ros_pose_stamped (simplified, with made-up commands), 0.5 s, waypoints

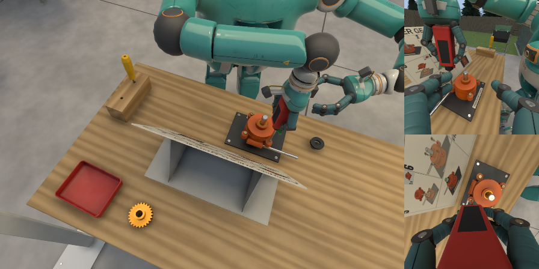R 474 30 199, -1 4 -100, -100 1 1, 35, tips 0 -26 145, 12 26 146, -12 26 146. L 399 144 204, -1 -95 -31, -100 1 0, 70, tips 0 44 145, 12 -42 146, -12 -43 147. Base. Camera 821 -228 727, -50 5 -87, 4 100 3
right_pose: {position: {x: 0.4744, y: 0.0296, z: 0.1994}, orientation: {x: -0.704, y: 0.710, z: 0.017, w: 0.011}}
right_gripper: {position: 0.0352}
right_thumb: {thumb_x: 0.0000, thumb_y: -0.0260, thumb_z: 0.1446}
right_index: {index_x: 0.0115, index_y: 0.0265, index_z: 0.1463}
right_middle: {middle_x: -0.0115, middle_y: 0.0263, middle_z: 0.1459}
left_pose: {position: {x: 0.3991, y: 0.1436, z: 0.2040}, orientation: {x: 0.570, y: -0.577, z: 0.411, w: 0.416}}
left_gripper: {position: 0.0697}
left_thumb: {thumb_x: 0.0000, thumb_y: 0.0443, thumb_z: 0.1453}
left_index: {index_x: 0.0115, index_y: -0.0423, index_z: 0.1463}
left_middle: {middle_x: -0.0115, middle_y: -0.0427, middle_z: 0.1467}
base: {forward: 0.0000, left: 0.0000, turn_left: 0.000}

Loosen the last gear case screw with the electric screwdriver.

right_pose: {position: {x: 0.4750, y: 0.0284, z: 0.1844}, orientation: {x: -0.708, y: 0.706, z: 0.016, w: 0.002}}
right_gripper: {position: 0.0213}
right_thumb: {thumb_x: 0.0000, thumb_y: 0.0053, thumb_z: 0.1312}
right_index: {index_x: 0.0115, index_y: 0.0008, index_z: 0.1381}
right_middle: {middle_x: -0.0115, middle_y: 0.0015, middle_z: 0.1379}
left_pose: {position: {x: 0.4006, y: 0.1443, z: 0.2028}, orientation: {x: 0.573, y: -0.573, z: 0.413, w: 0.416}}
left_gripper: {position: 0.0701}
left_index: {index_x: 0.0115, index_y: -0.0417, index_z: 0.1464}
left_middle: {middle_x: -0.0115, middle_y: -0.0434, middle_z: 0.1466}
base: {forward: -0.0001, left: -0.0001, turn_left: 0.000}
